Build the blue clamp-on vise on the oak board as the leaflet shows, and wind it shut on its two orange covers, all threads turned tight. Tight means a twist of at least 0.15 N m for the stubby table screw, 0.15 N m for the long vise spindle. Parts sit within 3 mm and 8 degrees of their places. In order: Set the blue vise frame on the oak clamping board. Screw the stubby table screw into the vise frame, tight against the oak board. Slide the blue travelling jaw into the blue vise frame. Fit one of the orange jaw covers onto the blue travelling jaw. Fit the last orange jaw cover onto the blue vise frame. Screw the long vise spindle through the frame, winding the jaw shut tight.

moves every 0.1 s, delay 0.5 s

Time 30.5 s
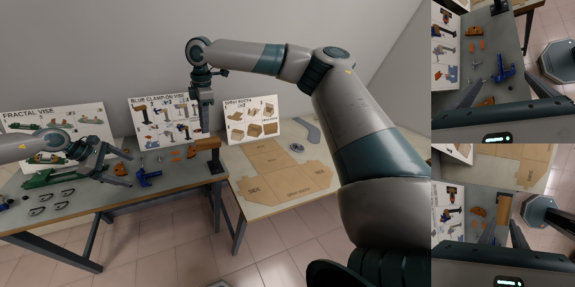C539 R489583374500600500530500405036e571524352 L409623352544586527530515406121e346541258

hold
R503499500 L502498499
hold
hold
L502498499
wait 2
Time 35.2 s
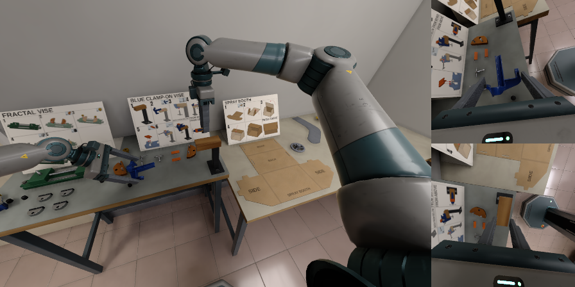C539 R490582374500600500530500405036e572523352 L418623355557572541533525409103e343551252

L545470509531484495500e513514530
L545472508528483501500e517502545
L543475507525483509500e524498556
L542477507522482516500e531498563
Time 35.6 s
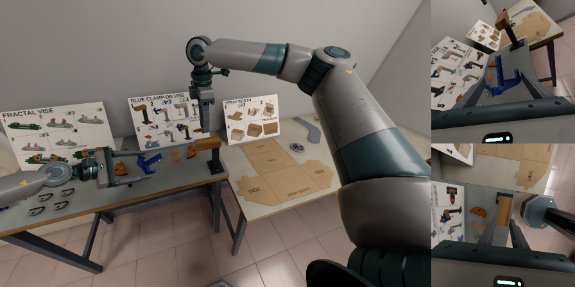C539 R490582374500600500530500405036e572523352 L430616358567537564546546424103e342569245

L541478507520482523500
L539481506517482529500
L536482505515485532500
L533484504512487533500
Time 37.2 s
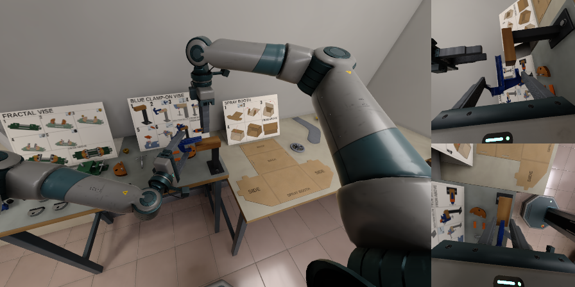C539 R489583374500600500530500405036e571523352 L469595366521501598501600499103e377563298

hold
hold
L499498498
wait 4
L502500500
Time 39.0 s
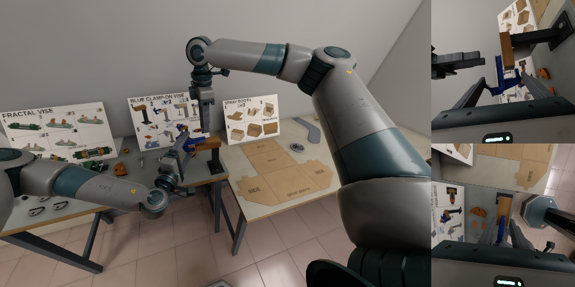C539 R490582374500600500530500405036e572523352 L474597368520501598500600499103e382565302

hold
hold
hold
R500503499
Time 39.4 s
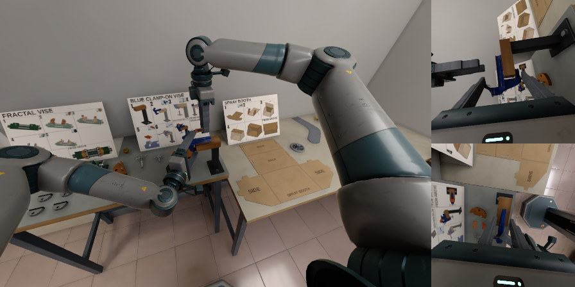C539 R489582374500600500530500405036e571523352 L479597370521501598500600499103e387566304

R500509498
R500519498
R499527498
R499530499
R499528499
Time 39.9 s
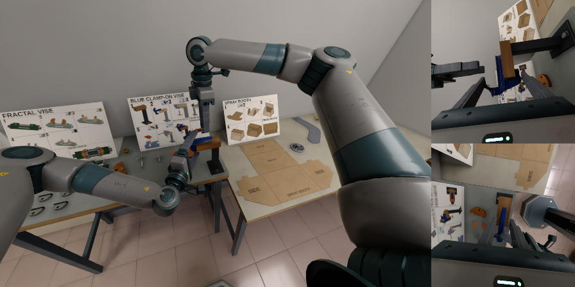C539 R490582374500600500530500405036e572524352 L480598370521500598500600500103e387566305

R500521499
R500513499e497506502
R500506498
hold
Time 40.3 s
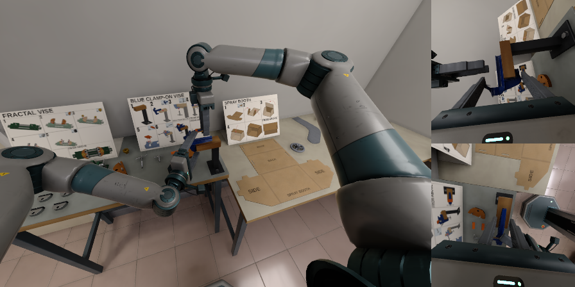C539 R489589374500600500530500405036e572528353 L480598370521500598500600500103e387566305

hold
R500499499500500500464
hold
hold
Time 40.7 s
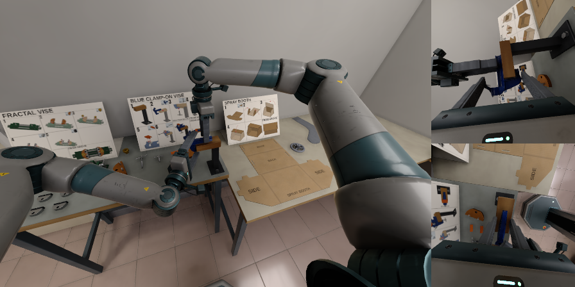C539 R489596374500600500530500405036e572530354 L480598370521500598501600500103e387566305

hold
hold
hold
R500500498
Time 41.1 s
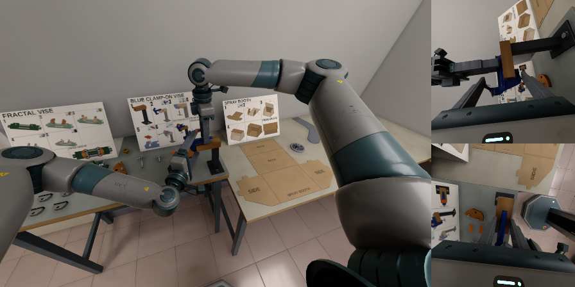C539 R489596374500600500530500405014e572530354 L480598370521500598501600500103e387566305

R500501498
R500502498
hold
R500503498
hold
hold
L500499499499500501516
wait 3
L499500496
L498499490
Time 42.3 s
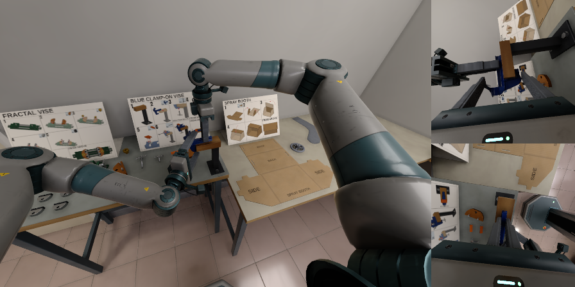C539 R489597374500600500530500405012e572530354 L480598370521500598501600500103e387566305

L495499480
L493499468
L484500464500501496492
L471502470499501488500
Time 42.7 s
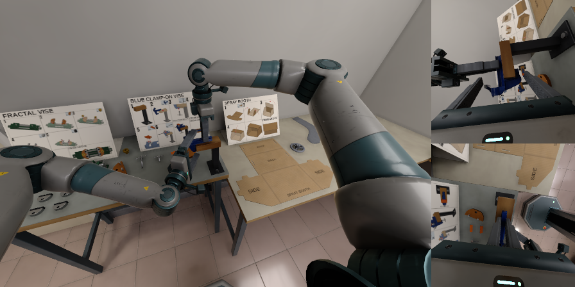C539 R489597374500600500530500405012e572530354 L480598370521501598500600499119e387566305

L456506486497503480478e446509457
L443510503495507473500e432504439
L439513518493513475478e431484434
L441516528491518483500e438472435
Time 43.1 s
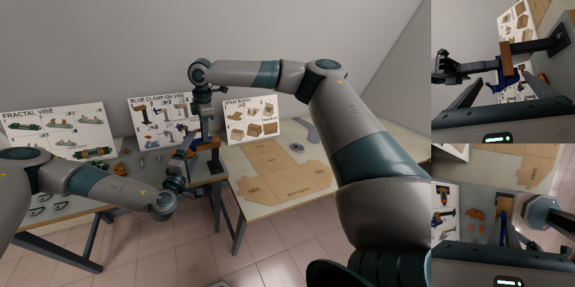C539 R489597374500600500530500405012e572530354 L478598363521501598500600499119e384568303

L449518532490523495482e451464444
Re498503501 L459521533488526509500e468459461
L467522532487527520488e483458478
L474522529486526528500e496459495
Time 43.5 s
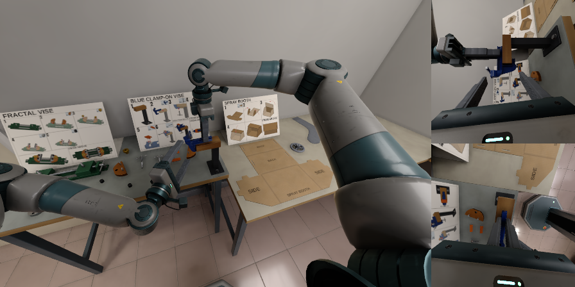C539 R489597374500600500530500405012e572531354 L464600360526500597522597495079e365570286

L478522526486523533491e503471504
L480521523485521536500e507480510
L481522519484521538497e515485521
L480519518483520539500e524476531
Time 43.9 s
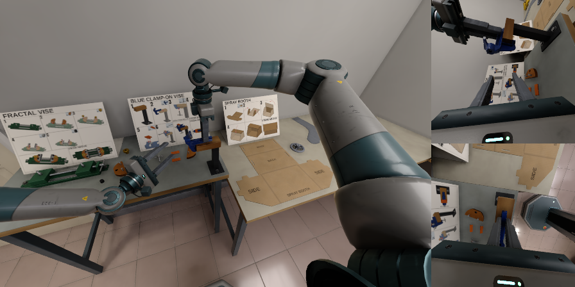C539 R489597374500600500530500405012e572531354 L448606370550507586524595478041e352557272

L480518515482519540500e535469542
L481516512481518539500e545464548
L479515510480516539500
L479512508480514536500
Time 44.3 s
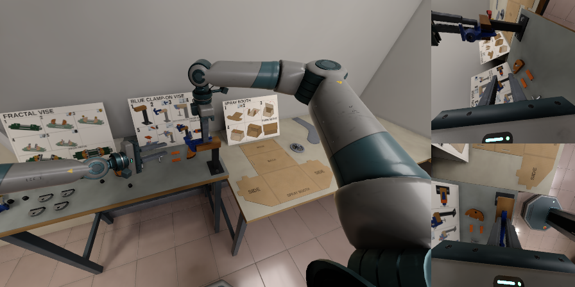C539 R489596374500600500530500405012e572530354 L441613379562540567481591463028e353548273

L480510506481512534500
L481508505482510531500
L482507504482509529500
L485505503485507524500
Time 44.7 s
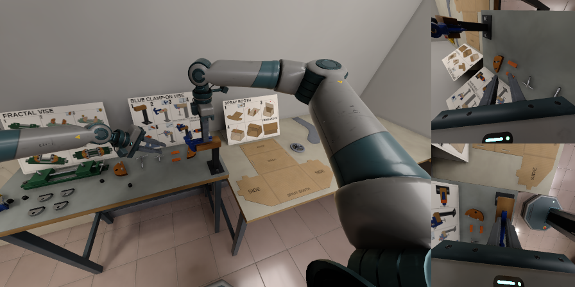C539 R489597374500600500530500405012e572530354 L434619385548576543437564456029e365538287

L489503501488505519500
L493502500493503513500
L495501499496502508500
hold
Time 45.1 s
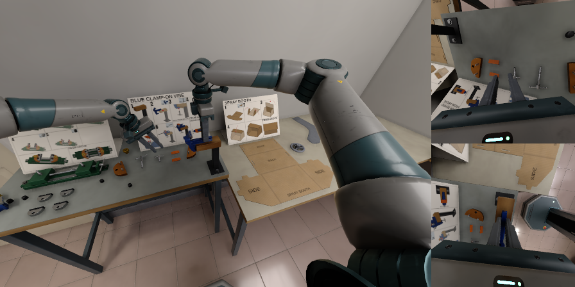C539 R489596374500600500530500405012e572530354 L427622388520596519414527457029e384531301

hold
L500500499
hold
hold
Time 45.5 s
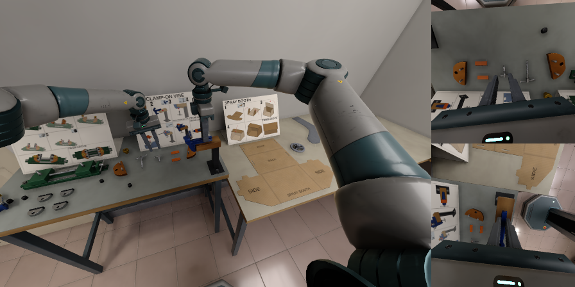C539 R489596374500600500530500405012e572530354 L423623388500600506409503460029e395531308

hold
L500504499
L500510499
L500520500
L500529501500501500500e508519508
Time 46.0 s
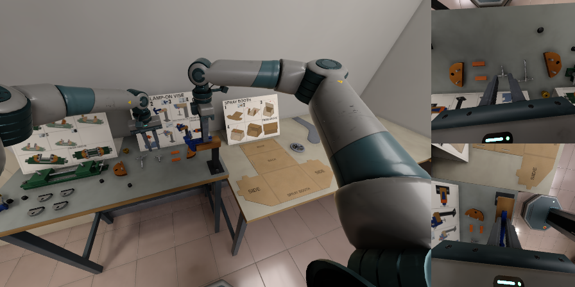C539 R489596374500600500530500405012e572530354 L423624389498600505408500460029e396531308

L500536502e509523508
L500539502e509528509
L501535501
L500528500501500501500
L500518500
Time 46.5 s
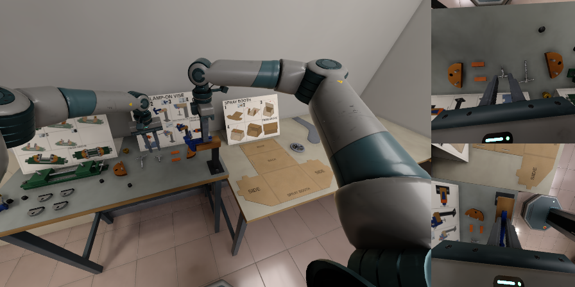C539 R489596374500600500530500405012e572530354 L423628389498600505408500460029e397534309

L500511500
L500505499
hold
hold
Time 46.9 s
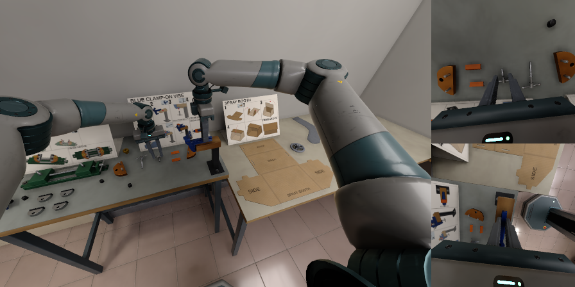C539 R489597374500600500530500405012e572530354 L423640390498600504408500461029e399542311

L499499499500500500472
hold
L500499499
hold
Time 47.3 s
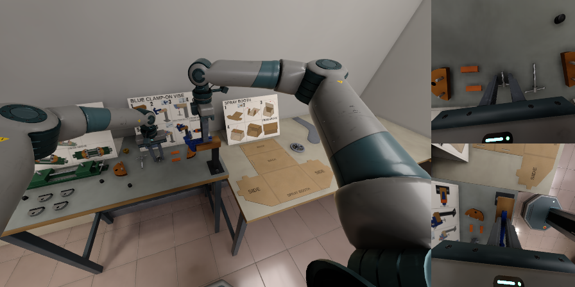C539 R489597374500600500530500405012e572530354 L423644390498600505408500461029e399543311

L500498499
L500494499
L500486498
L500472497
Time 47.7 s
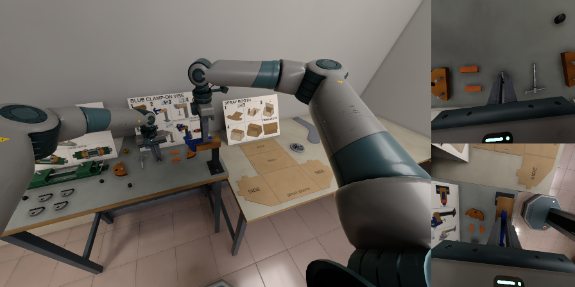C539 R489597374500600500530500405012e572530354 L423645390498600505408500461006e399544312

L501459497
L501458497
L501464497
L501478497
hold
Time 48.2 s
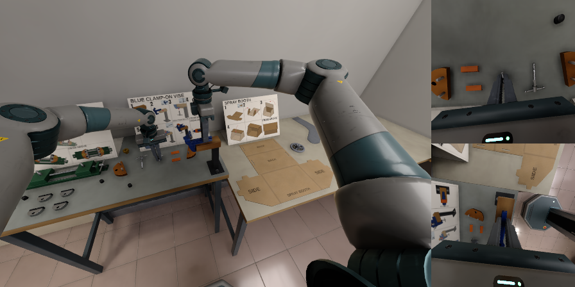C539 R489597374500600500530500405012e572530354 L423642390498600505408500461006e399541311

hold
hold
hold
L504497491502496497500
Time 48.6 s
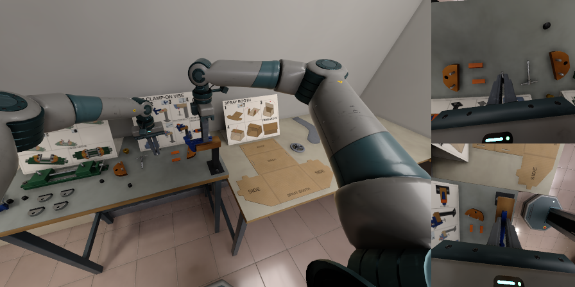C539 R489597374500600500530500405012e572530354 L423630389498600505408500461006e397534309

L510495481504492493500e481486487
L520491466507484487500e463478474
L529488454510479481500e453473464
L538487449510474476500e449478459
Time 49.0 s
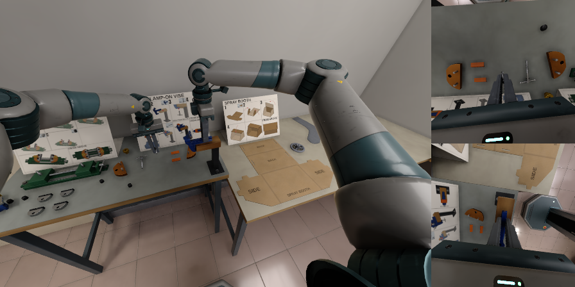C539 R489597374500600500530500405012e572530354 L423628389498600505408500461006e397534309

L543488449509472473500e449491459
L547489454507472471500e456501465
L549490460506473470500e460511469
L549491468505474469500e467519476
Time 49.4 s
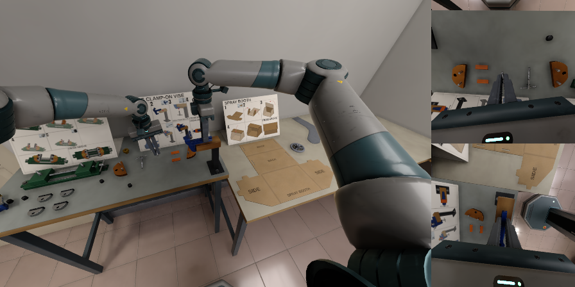C539 R489597374500600500530500405012e572530354 L428626381507599513415513449006e387526302

L549492473503475468500e468534480
L549493479501477466500e470550484
L549494484500478465500e470567485
L546495490499480465500e476579487
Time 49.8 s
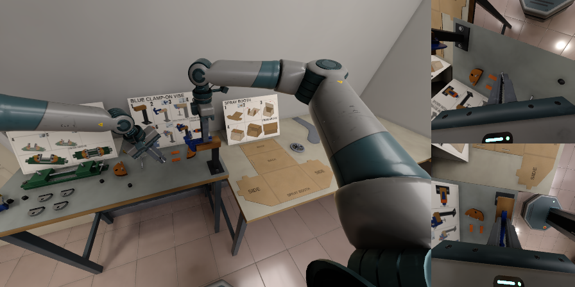C539 R489597374500600500530500405012e572531354 L443623366530591529443541429006e373523289

Re496502501 L543495495498481465500e481588486
L539495500497483465500e489593485
L536495504496484464500e497596484
L532495509495486463500
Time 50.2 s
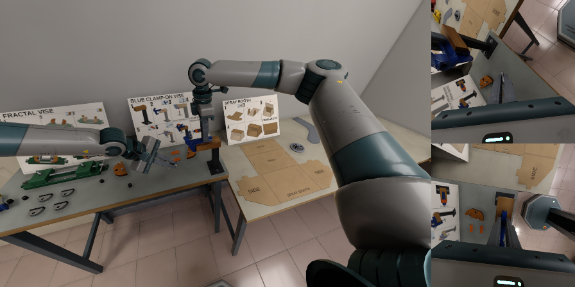C539 R489597374500600500530500405012e572531354 L459621359550575542482557420006e363536283

L530495513494487462500
L525496517493489461500
L520496520492491461500
L513495522492493463500
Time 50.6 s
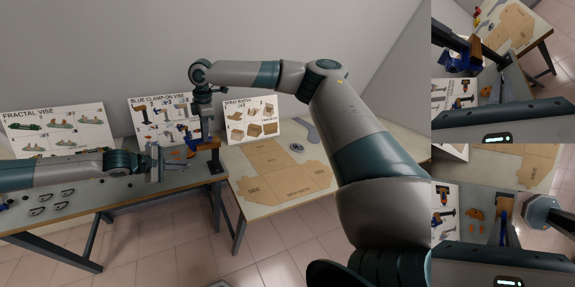C539 R489597374500600500530500405012e572530354 L472620358566554552521553418006e358565279

L509494523493496466500
L504495520494497472500
L502496515496498480500
L501498510497499487500
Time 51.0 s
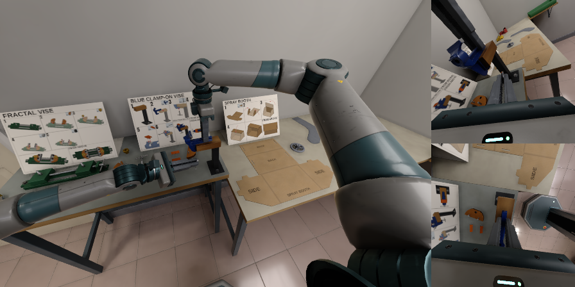C539 R489597374500600500530500405012e572530354 L481618363577527558550530419006e362593273

L500498506
L501498503499500496500
hold
hold
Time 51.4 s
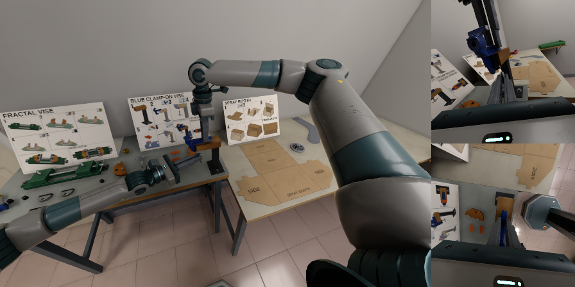C539 R489597374500600500530500405012e572530354 L483617370580504560560505420006e367603273

hold
L501498500501500499500
L501497501
L501495501
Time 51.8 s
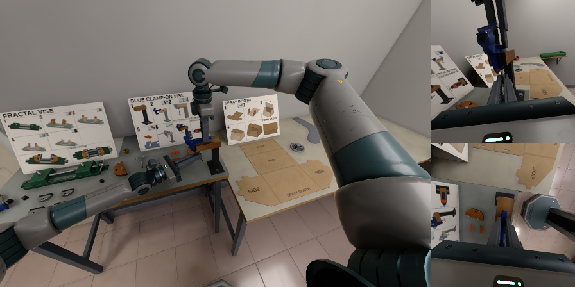C539 R489597374500600500530500405012e572530354 L483616372580500560560500420006e368603274

L501494501500500499500
L501494500
L501494500500499499500
L503494500501496499500
L502495499500492500500
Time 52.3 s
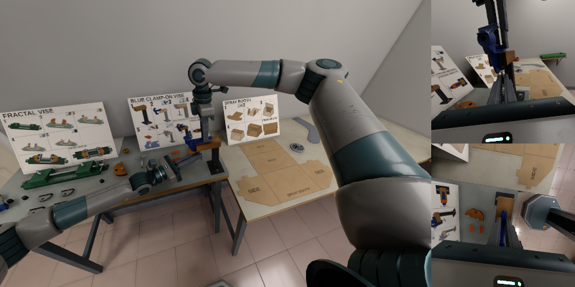C539 R489597374500600500530500405012e572530354 L483616372580499560560500420006e369603274

L502495500500489500500e533570466
L502495499501486499500e546577462
L502495500502484499500e558576462
L501495500502481499500e575578459
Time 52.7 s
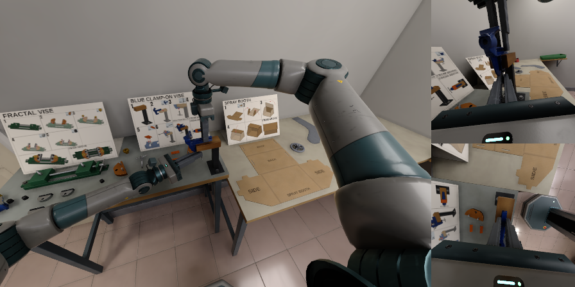C539 R489597374500600500530500405012e572530354 L484614373580498560560499420007e369605273

L500495501502479499500e592575458
L499495500501477499500e605567459
L498497500501478499500e604552463
L498499500501483499500e583534472
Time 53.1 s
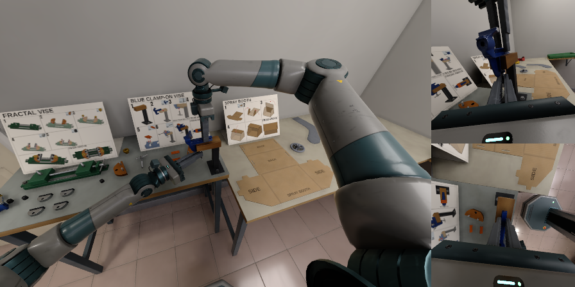C539 R489597374501600500530500405012e572530354 L484614373572499570570499428006e382628261

L498502500501489500500e556519480
L498504500e531509488
L498505500e517505493
hold
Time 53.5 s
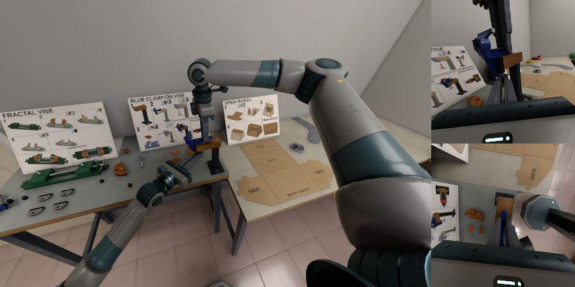C539 R489597374501600500530500405012e572530354 L484614373553499584584499447006e413651248

R499502499 L499505500
hold
hold
L499503500499500500500
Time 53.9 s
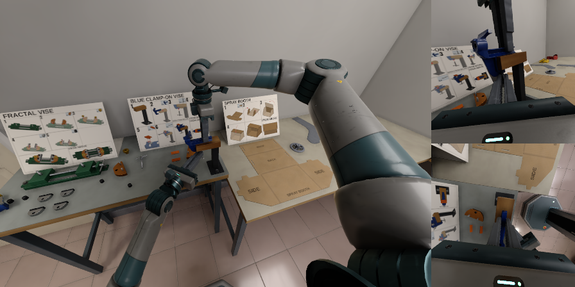C539 R489597374500600500530500405012e572531354 L483614373543498590590500457006e427656243

L499502500e507501500
L499500500e510501499
L499499500499500500520e513501500
L499498500e509501501
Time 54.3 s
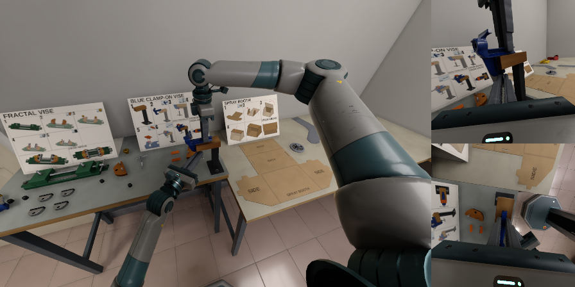C539 R489597374500600500530500405012e571531355 L483614374543497590590500457006e428657243

Le506500501
hold
L499499498500499500507
L497500494
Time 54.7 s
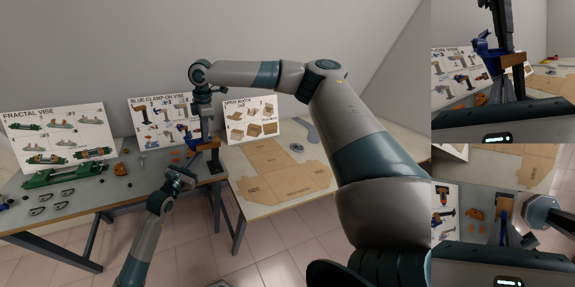C539 R489597374500600500530500405012e571531354 L483614373543498590590500457007e430657242

L495501488500500500522e500503490
L492506484500502500500e495504485
L492510483500504500500e486503484
L492510488500511500500e452493499
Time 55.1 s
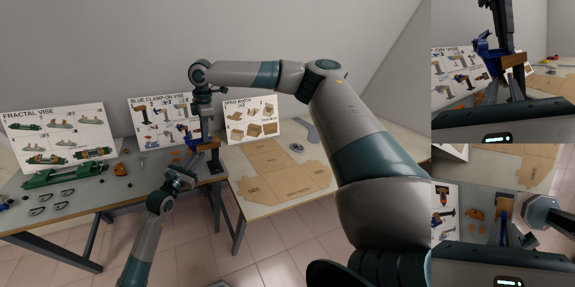C539 R489597374500600500530500405012e571531354 L483614374543498590590499457033e432657242

L494506493500518500500e416478517
L494503497500523501500e394462532
L494501499500524501500
L494500499500522501500
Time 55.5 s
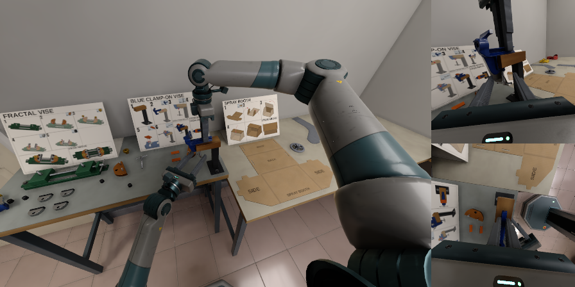C539 R489597374500600500530500405012e571530354 L481616370544499590590499456055e431658237

L492500500499519500500
L491501500498516500500e439447531
L491501501498514501500e467466522
L494500500499514501500
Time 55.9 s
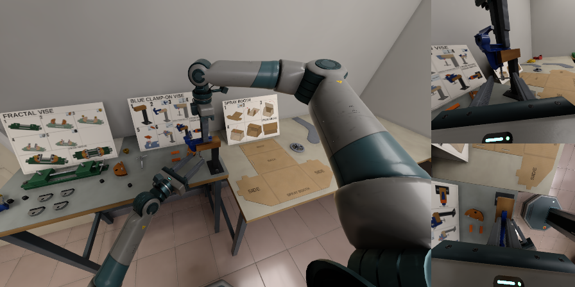C539 R489597374500600500530500405012e572530354 L480617368562498578578500438055e404649244

L498498500500517501500
L502497499500519500500
L510496499501515499500
L517497495
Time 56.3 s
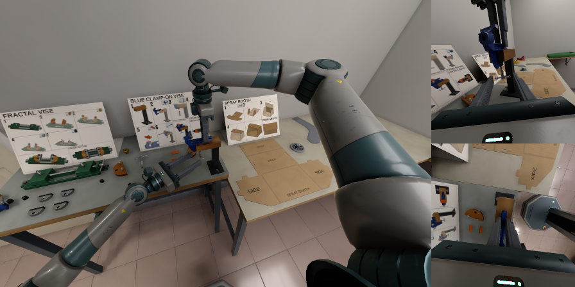C539 R489597374500600500530500405012e572530354 L478618368576500564564499424055e381632254

L521498486
L520499478500501500500
L520499478
L521500484
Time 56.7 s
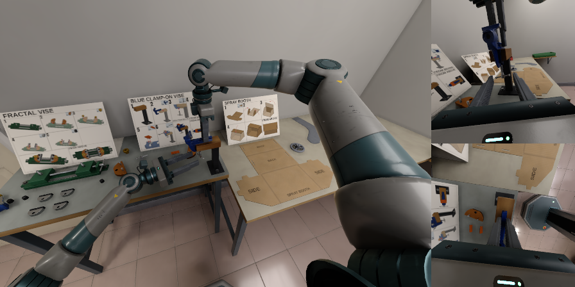C539 R489597374500600500530500405012e572530354 L478618368587500549549500413055e384632259

L523499495
L520499501
L503499498
L485499491
